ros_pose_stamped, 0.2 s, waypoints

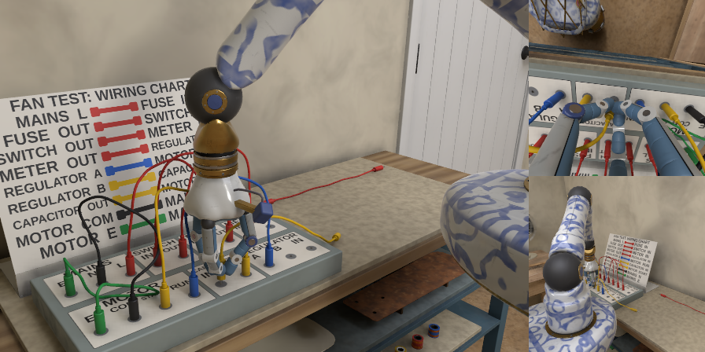R 385 393 83, 0 0 -100, 40 91 0, 0, tips 0 -12 145, 0 -1 143, -7 7 145. Base. Camera -167 764 461, 73 -60 -34, -64 -77 0
pose: {position: {x: 0.3850, y: 0.3928, z: 0.0831}, orientation: {x: 0.207, y: 0.978, z: -0.002, w: 0.001}}
gripper: {position: 0.0000}
thumb: {thumb_x: 0.0000, thumb_y: -0.0119, thumb_z: 0.1451}
index: {index_x: 0.0004, index_y: -0.0010, index_z: 0.1433}
middle: {middle_x: -0.0065, middle_y: 0.0074, middle_z: 0.1451}
base: {forward: 0.0000, left: 0.0000, turn_left: 0.000}

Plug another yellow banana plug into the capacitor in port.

pose: {position: {x: 0.3881, y: 0.3904, z: 0.0782}, orientation: {x: 0.207, y: 0.978, z: -0.002, w: 0.002}}
gripper: {position: 0.0022}
thumb: {thumb_x: 0.0000, thumb_y: -0.0145, thumb_z: 0.1469}
index: {index_x: 0.0051, index_y: 0.0029, index_z: 0.1471}
middle: {middle_x: -0.0075, middle_y: 0.0044, middle_z: 0.1466}
base: {forward: 0.0000, left: -0.0001, turn_left: 0.000}
